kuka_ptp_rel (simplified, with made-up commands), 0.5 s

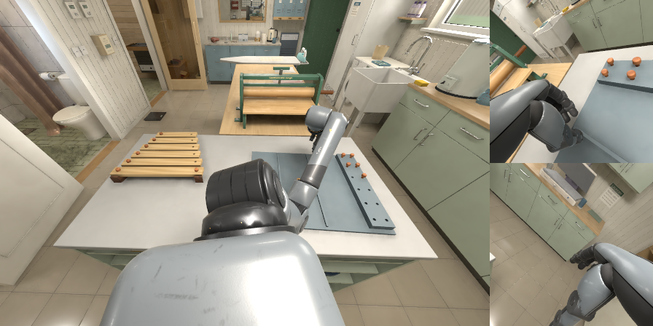R joints 80 53 -44 95 -116 94 -129, 585 -68 340, 0 0 -100, 100 0 0, 96, tips 17 -13 122, 29 106 123, 6 107 125, -18 107 121. L joints 25 13 50 99 -9 -89 -2, 456 623 108, 1 -2 -100, -68 -73 1, 22, tips 17 -28 124, 25 -66 125, 6 -66 125, -13 -40 67. Torso joints 710. Base. Head 83 45. Camera 60 81 588, 9 71 -70, 99 -12 0

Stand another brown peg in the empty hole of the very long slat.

L: PTP_REL {A1 6.03, A2 -0.39, A3 -8.85, A4 -8.17, A5 4.58, A6 2.31, A7 -4.71}
L: GRIP(22.0)
